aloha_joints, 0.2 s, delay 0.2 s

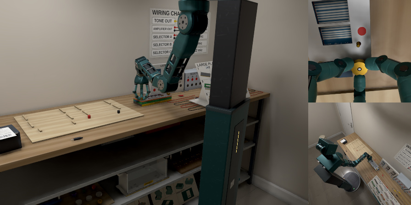R joints 18 22 93 -21 -80 -150, 513 -182 58, -1 0 -100, -63 77 1, 19, tips 0 -19 150, 16 9 151, -15 9 150. Torso joints 743. Base. Camera -476 1026 503, 57 -77 -29, -80 -60 2
[0.317, 0.377, 1.620, -0.359, -1.401, -2.625, 0.13, 0.000, -0.019, 0.150, 0.016, 0.009, 0.151, -0.015, 0.009, 0.150, 0.743, 0.000, 0.000, 0.000]

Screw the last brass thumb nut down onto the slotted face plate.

[0.367, 0.347, 1.663, -0.150, -1.322, -2.929, 0.12, 0.000, 0.008, 0.134, -0.019, -0.011, 0.122, 0.019, -0.011, 0.123, 0.743, 0.000, 0.000, 0.000]
